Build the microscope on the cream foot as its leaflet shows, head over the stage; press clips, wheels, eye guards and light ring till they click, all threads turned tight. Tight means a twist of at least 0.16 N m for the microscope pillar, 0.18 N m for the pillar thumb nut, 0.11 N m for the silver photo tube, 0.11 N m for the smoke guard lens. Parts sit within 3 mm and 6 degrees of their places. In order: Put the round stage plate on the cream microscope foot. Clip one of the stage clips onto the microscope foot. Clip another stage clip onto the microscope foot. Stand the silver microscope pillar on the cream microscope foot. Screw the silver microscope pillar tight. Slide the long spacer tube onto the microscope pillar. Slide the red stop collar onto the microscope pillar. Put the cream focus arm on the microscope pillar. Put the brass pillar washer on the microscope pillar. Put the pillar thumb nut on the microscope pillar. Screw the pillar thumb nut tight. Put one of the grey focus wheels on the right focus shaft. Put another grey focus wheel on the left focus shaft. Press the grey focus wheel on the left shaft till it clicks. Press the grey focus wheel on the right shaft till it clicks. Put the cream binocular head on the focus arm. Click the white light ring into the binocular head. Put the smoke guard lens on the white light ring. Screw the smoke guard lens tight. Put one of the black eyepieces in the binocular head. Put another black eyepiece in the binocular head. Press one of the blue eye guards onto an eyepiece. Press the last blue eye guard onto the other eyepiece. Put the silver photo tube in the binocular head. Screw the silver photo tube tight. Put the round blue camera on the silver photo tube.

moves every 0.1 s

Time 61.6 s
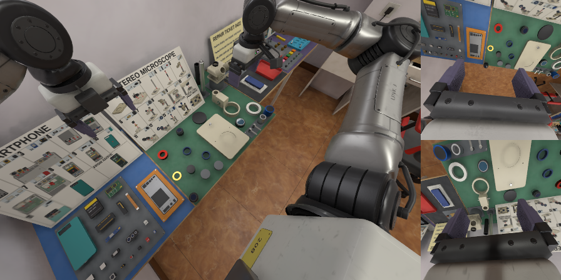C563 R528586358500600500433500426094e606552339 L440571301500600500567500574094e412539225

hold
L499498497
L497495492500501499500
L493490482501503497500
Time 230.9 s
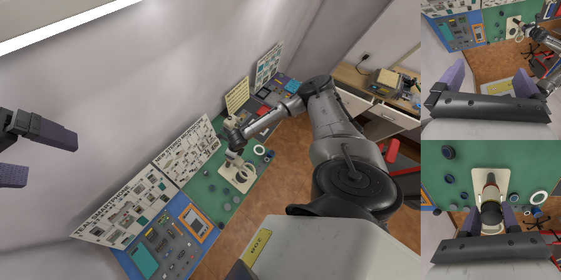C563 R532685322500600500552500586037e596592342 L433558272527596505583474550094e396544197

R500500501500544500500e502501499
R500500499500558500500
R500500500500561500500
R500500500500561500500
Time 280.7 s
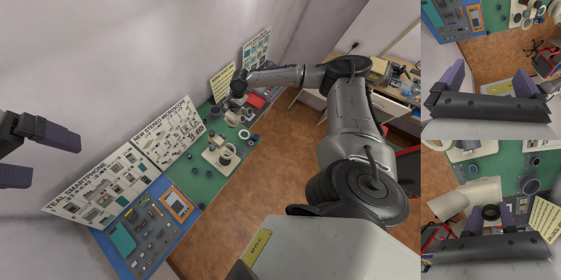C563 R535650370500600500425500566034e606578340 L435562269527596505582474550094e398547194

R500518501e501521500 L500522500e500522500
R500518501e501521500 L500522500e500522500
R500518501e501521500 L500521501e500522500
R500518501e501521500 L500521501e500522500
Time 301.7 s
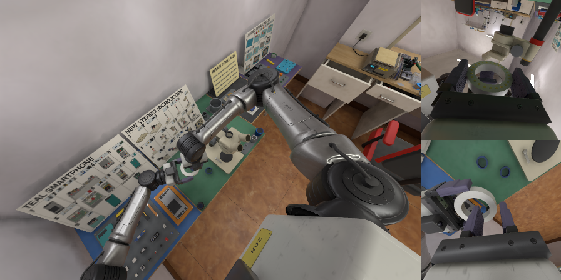C563 R484652298500600500595500531034e547590348 L478659296595506532468501595082e423635203

hold
hold
hold
R501495501499501500500 L507505497
R502489503498502501480 L516511493
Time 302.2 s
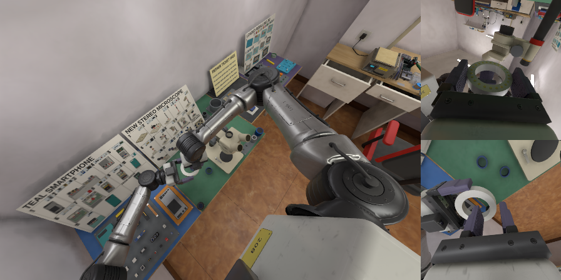C563 R485651299500600500595500531034e548589348 L478660296595506532468500595082e424636203

R509479509496506502500 L530520486499499501500e508511491
R517472516494511502500 L541528482496498502500e510513488
R527471527494516502500 L547536481492494506500e510513487
R535475534495519501500 L548541483488490509500e508510490
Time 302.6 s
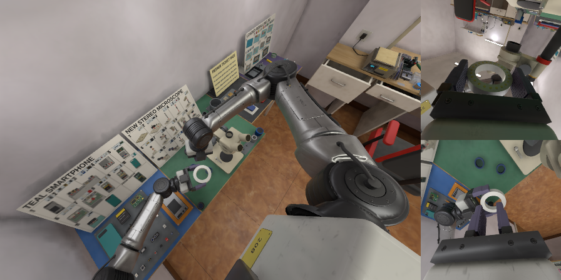C563 R491641305496600493599505517019e562583350 L494671289593511535464505593082e428641199

R541481538498520500500 L545542489487486512500
R544486539501519498500 L540541496489483514500
R546492539504516497500 L533534507494479513500
R546498537505514496500 L526526517499477510500
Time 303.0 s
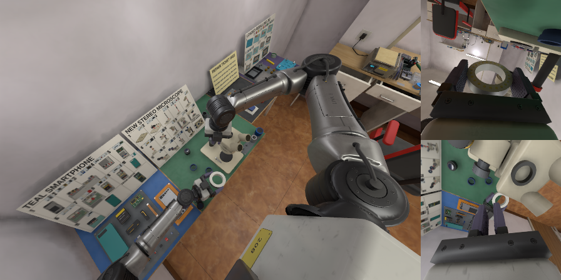C563 R506635319496600493600504492014e588577347 L509686287581531549446510583082e430642202

R539506529505510496500 L520516530504476506500
R529511520504506497500 L517507541508476503500
R515512510502502498500 L515498548510479499500
R506510504 L513491548511484496500
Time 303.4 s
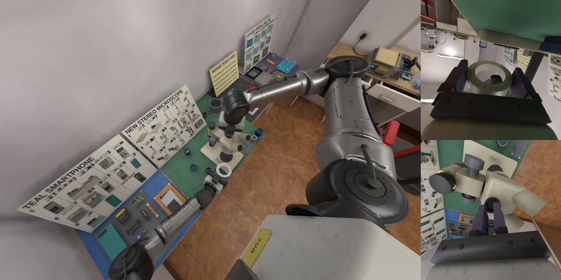C563 R521638330500600500598500480014e601576343 L519691303556530577419500559082e442644212

R501506501 L508491538509490496500e550525493
R500503500 L504494526506495497500e527507506
L502493520504498497500
L502493519504499497500
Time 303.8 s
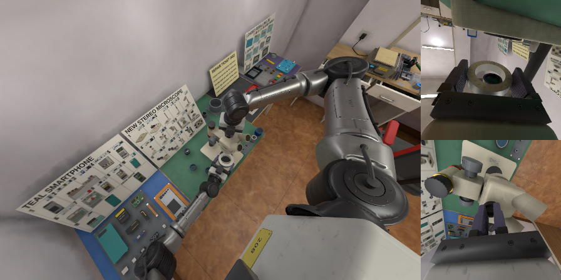C563 R522639330500600500598500480014e601577343 L522688315550519585414499551082e456649214

L505491522505500496500
L508487529507501495500
L507485530507501496500
L504487522505501497500
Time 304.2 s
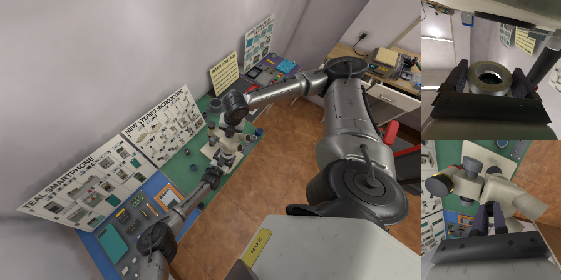C563 R522639330500600500598500480014e601577343 L525683326551508585414500551082e458640229

L502492510
hold
hold
hold
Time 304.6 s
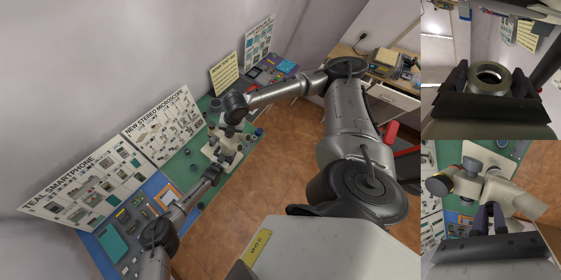C563 R522639330500600500598500480014e601577343 L525681329552506585415500552082e459638231

hold
hold
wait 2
L500498499
L499496498e495498500
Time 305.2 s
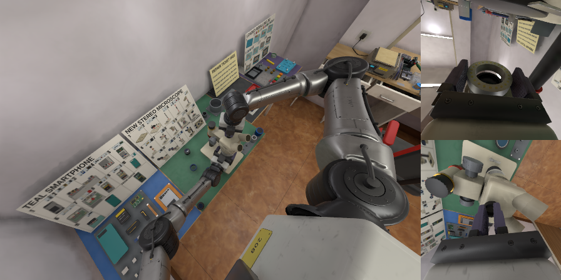C563 R522639330500600500598500480014e601577343 L525680328552506585414500552082e459638231

L499494497e493499499
L499492498e494500498
L500492499501500499500e496501497
L501492500
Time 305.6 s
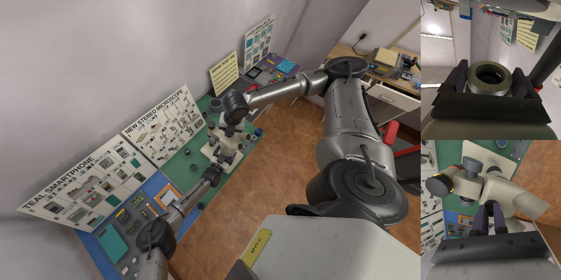C563 R522639330500600500598500480014e601577343 L525679327552506585414500552082e457638230

hold
hold
L501497500
L501501500
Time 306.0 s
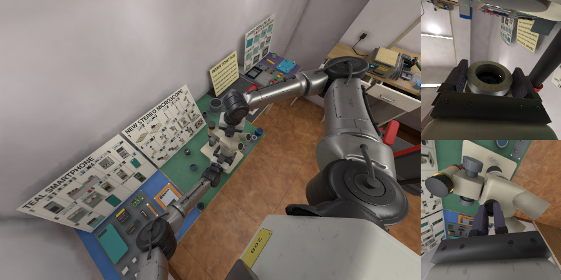C563 R522639330500600500598500480014e601577343 L525679327552506585414500552082e457638230

hold
L500501500
hold
hold
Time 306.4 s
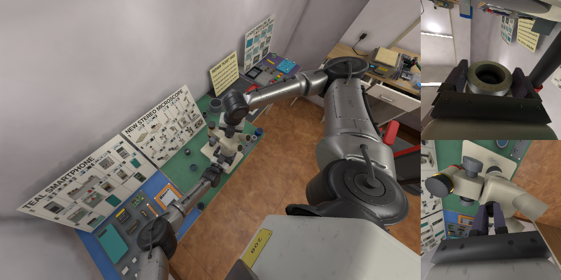C563 R522640330500600500598500480014e601577343 L525680327552505585414500552082e458638231

hold
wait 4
L501496501
L500492501
L500493500
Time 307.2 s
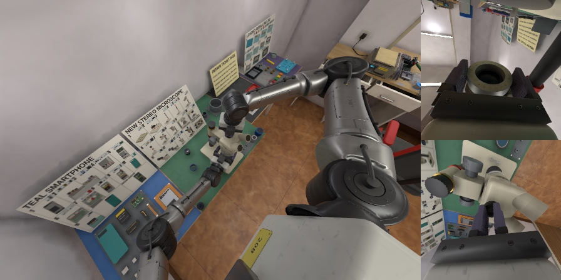C563 R522639330500600500598500480014e601577343 L525678328552505585414500552082e457638230

hold
hold
hold
R500501500 L500498500
R500502500 L500495500
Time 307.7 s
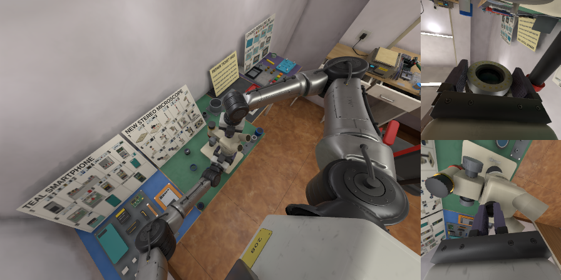C563 R522640330500600500598500480014e601577343 L525677327552505585414500552082e457639230

R500503500 L500492500
R500504500 L500489500
R500505500 L500490500
R500506500 L499492500
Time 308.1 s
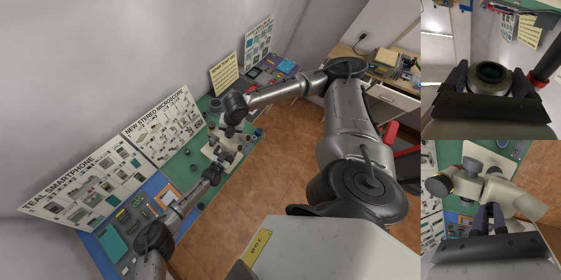C563 R522640330500600500598500480014e601577343 L525674328552505585414500552082e455639228

L500494500
L500493500
hold
hold
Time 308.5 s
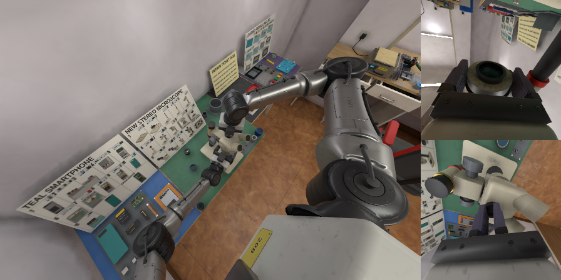C563 R521640330500600500598500480014e600577343 L525674327552507585415500552082e455640227

L500492501
hold
L500492501
R501507500
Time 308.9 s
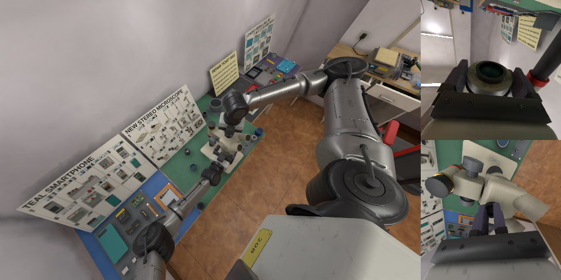C563 R521640330500600500598500480014e600577343 L525673327552507585415500552082e455640227

hold
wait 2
R501507499 L500493501
R501506499 L500495501
R501504500 L500498501
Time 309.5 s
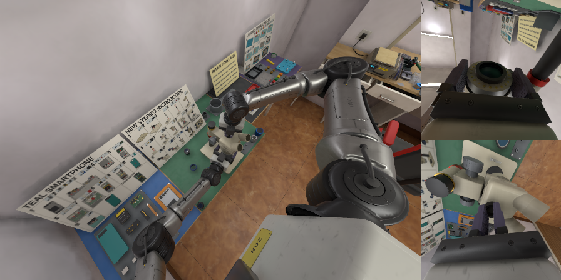C563 R521639330500600500598500480014e600577343 L525673327552506585414500552082e455640227

R501502500 L500501501
R501501500 L500502501
R501499500 L499503500
L499503500
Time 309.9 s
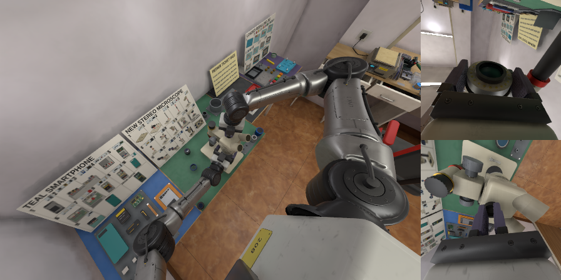C563 R522640330500600500598500480014e601577343 L525673328552505585414500552082e456639228

R500499501
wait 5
R500499501
hold
hold
hold
L499503500500500500512
hold
hold
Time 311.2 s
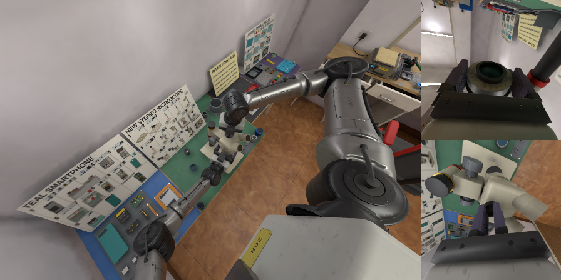C563 R522639330500600500598500480014e601577343 L525673328552505585414500552083e455639228

R500500501
hold
hold
hold
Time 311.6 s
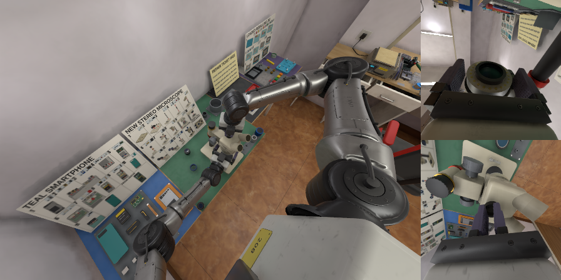C563 R522639330500600500598500480014e601577343 L525674328552505585414500552094e456639229

hold
L500501500
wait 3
R500497500 L498500496
R500494500 L495500491
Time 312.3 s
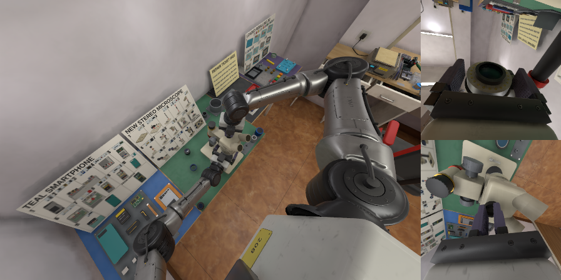C563 R522639330500600500598500480014e601577343 L525674327552505585414500552094e455639228

R500491500 L490500482
R500490500 L487498475501500500500
R500491500 L488492468506497501500e483516465
R500493500 L491482463513494503500
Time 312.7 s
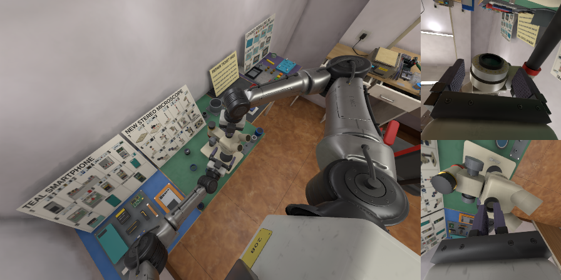C563 R522636330500600500598500480014e601576343 L520673320551504586414499551094e449644217

L491471458520489505500
L486463457525483507500
L475459458525477509500
R500500500 L465458462522472511500
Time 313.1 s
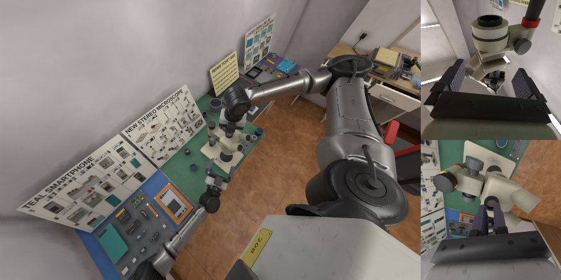C563 R522634330500600500598500480014e601575343 L515661303535482592407479532094e448654195

L455460466517468513500e512514448
L450464469512465514500e516511453
L445469472506462515500e521510457
L444473474501460515500e527509463
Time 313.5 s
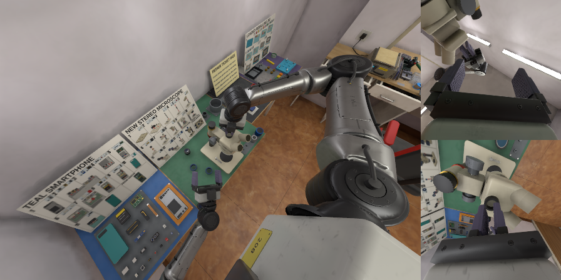C563 R522634330500600500598500480014e601575343 L493644288492465593413457476094e455659175

L444476476496460515500e530508470
L444479477493460514500e530506478
L443482478489460514500e530505486
L443484478485461513500e528504494
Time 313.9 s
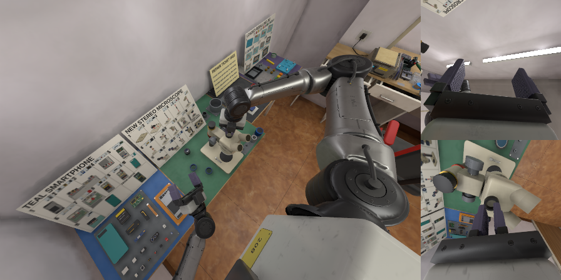C563 R522634330500600500598500480014e601575343 L470635278450467580448437442094e466661165

L442487479481462510500e526504500
L441489479478464509500e521503506
L441490479477467507500e515502509
L445492481477472505500e508501511
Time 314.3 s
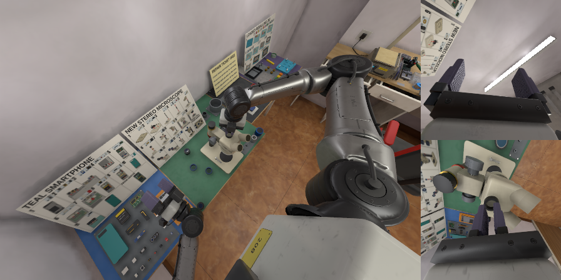C563 R522634330500600500598500480014e601575343 L446630269420478555488416448094e474662166

L458495486483480502500e502501510
L473498492489488501500
L487499496
L496500499498498500500
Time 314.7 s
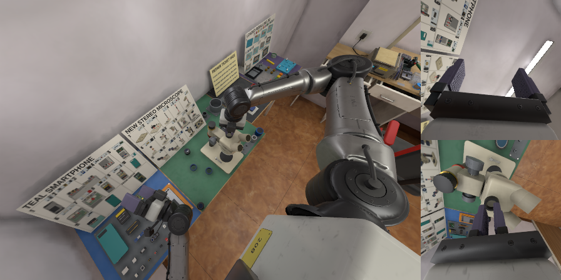C563 R522634330500600500598500480014e601575343 L434629265411484542499407463094e474662168

hold
hold
L500499500
R500496500e499493501 L500496500e501496500
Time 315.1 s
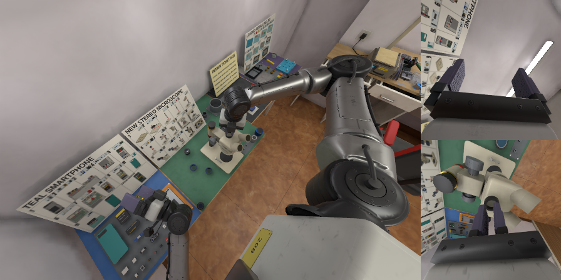C563 R522634330500600500598500480014e601575343 L433629265410484541499407463094e474663169

R500490500e499487501 L500490500e501490500
R500483500e500481500 L500483500e500483500
R500478500e500479500 L500477500e500479500
R500472500e501476500 L500472500e500477502
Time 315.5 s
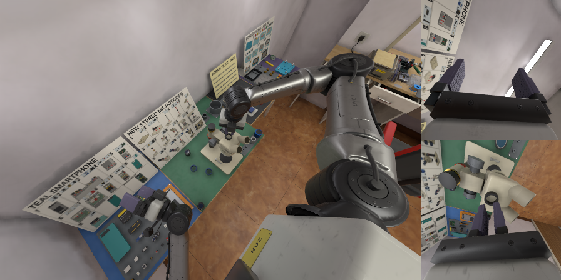C563 R521637328500600500598500481014e601578341 L434632262410484541499407463094e475666166

R500472500e501476500 L500473500e500477502
R500476500e500477500 L500477500e500478501
R500479500e500478500 L500479500e500479500
R500481500e500479500 L500480500e500479500
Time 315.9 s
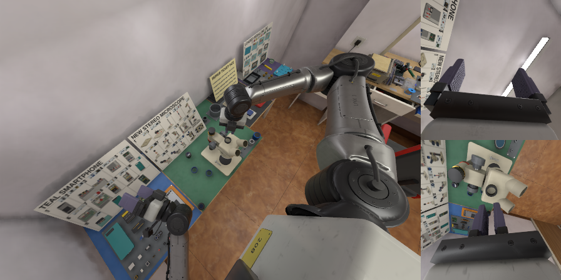C563 R522633328500600500598500481014e601574341 L434627262410484541499407463094e475663167

R500480500e500480500 L500480500e500479500
R500478500e500479500 L500479500e500479500
R500479500e500479500 L500479500e500479500
R500480500e500479500 L500479500e500479500
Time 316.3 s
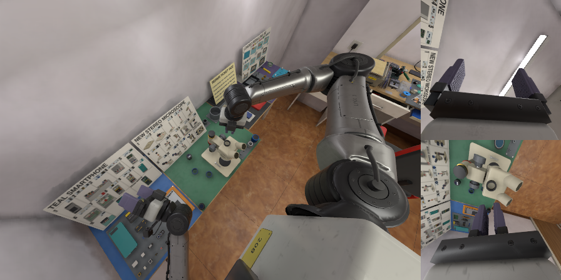C563 R525632328500600500598500480014e605574341 L437627263410484541499407463094e478663167

R500480500e500480500 L500480500e500479500
R500479500e500479500 L500480500e500479500
R500483500e500480500 L500483500e500479499
R500489500e499483500 L500488500e500481498
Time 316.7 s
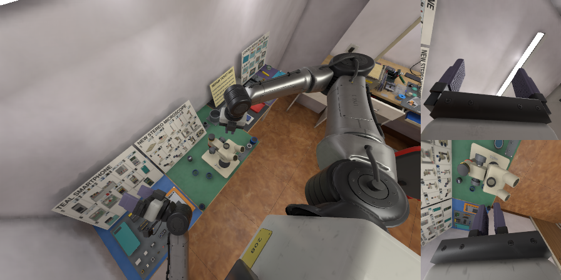C562 R520630331500600500598500480014e600571343 L432625266410484541499407463094e472659170

hold
R500499500
hold
hold
